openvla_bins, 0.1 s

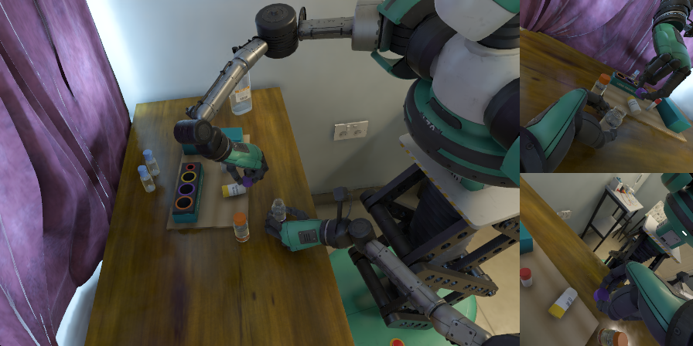R -30 11 882, 5 68 73, 93 -29 21, 19, tips 15 27 124, 23 62 126, 5 60 125, -10 43 56, -22 42 51. L 47 102 887, -36 -27 89, 90 -35 26, 27, tips 15 -23 124, 23 -65 125, 6 -65 125, -10 -42 56, -22 -42 51. Base. Camera 1508, -6 -70 -72

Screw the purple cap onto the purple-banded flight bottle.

135 131 122 126 109 108 12 128 128 128 128 127 128 128 128 128 128 128 128 128 128 128 128 128 128 128 128 128 32 128 128 128 128 128 128 128 128 128 128 128 128 128 128 128 128 128 128
